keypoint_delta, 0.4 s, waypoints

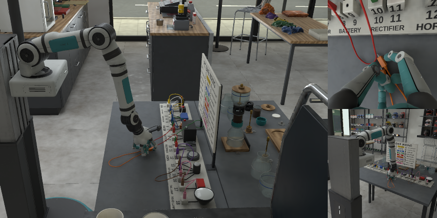R -52 1005 1595, 39 87 32, -67 50 -54, 39, tips 0 28 99, 19 -6 147, 16 21 108, -16 21 108, -19 -7 147. Base. Camera 1022, 1 44 90, 100 -2 0

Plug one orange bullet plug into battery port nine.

R497503498498502498504498503t500500500i500500500m500500500r500500501l500500500 B500500500
